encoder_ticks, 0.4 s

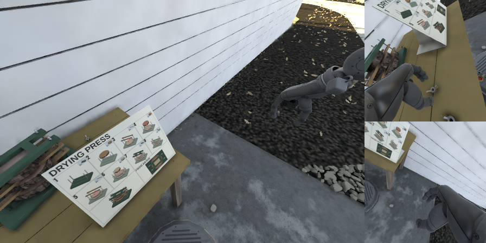R joints 86 79 -72 108 96 -79 -6, 397 -370 336, -17 -12 -98, 80 56 -21, 54, tips 15 12 124, 24 81 126, 6 81 126, -10 40 66, -21 39 60. L joints -52 1 63 119 77 -72 -64, 43 457 55, 0 0 -100, -99 16 0, 49, tips 15 -15 125, 24 -78 125, 7 -79 126, -10 -40 66, -21 -39 60. Torso joints 393. Base. Camera 67 -4 685, 68 -2 -73, -4 -100 0
3027,2947,1233,3273,3143,1147,1981,54,15,12,124,24,81,126,6,81,126,-10,40,66,-21,39,60,1459,2064,2760,3406,2929,1234,1318,49,15,-15,125,24,-78,125,7,-79,126,-10,-40,66,-21,-39,60,393,0,0,2048

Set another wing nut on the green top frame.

3027,2947,1233,3273,3143,1147,1981,54,15,13,124,24,81,126,6,81,126,-10,40,66,-21,39,59,1465,2062,2751,3392,2923,1241,1306,44,15,-20,125,24,-75,125,7,-75,126,-10,-40,66,-21,-39,60,393,0,0,2048
